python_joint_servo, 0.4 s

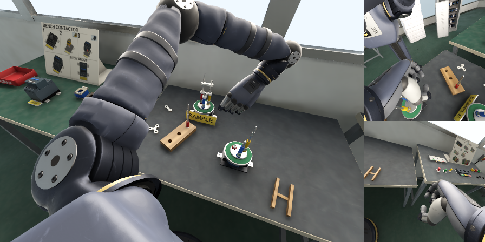R joints 26 132 -48 131 135 -19 -6, 360 -400 242, 0 26 -97, 100 0 0, 11, tips 17 28 106, 18 66 108, 6 43 74, -10 40 66, -21 39 59. L joints 115 27 -129 78 132 -112 -125, 475 277 250, -6 41 -91, 99 16 0, 11, tips 17 -28 106, 18 -65 108, 6 -43 74, -10 -41 66, -21 -39 59. Torso joints 675. Base. Head 50 47. Camera 101 60 607, 44 52 -73, 76 -65 0
right.servo_j([0.448, 2.299, -0.834, 2.279, 2.355, -0.336, -0.109])
right.gripper.move(0.011)
right.move_thumb(0.017, 0.028, 0.106)
right.move_index(0.018, 0.066, 0.108)
right.move_middle(0.006, 0.043, 0.074)
right.move_ring(-0.010, 0.040, 0.066)
right.move_little(-0.021, 0.039, 0.059)
left.servo_j([2.015, 0.479, -2.260, 1.353, 2.301, -1.963, -2.185])
left.gripper.move(0.011)
left.move_thumb(0.017, -0.028, 0.106)
left.move_index(0.018, -0.065, 0.108)
left.move_middle(0.006, -0.043, 0.074)
left.move_ring(-0.010, -0.041, 0.066)
left.move_little(-0.021, -0.039, 0.059)
torso.move(0.675)
base.move(0.000, 0.000, 0.000)
head.move(0.865, 0.818)

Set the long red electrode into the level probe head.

right.servo_j([0.450, 2.301, -0.832, 2.279, 2.356, -0.339, -0.108])
right.move_thumb(0.017, 0.029, 0.106)
right.move_ring(-0.010, 0.040, 0.065)
left.servo_j([1.959, 0.584, -2.327, 1.523, 2.098, -1.829, -2.312])
left.move_thumb(0.018, -0.028, 0.106)
left.move_middle(0.006, -0.044, 0.073)
left.move_little(-0.021, -0.040, 0.059)
torso.move(0.674)
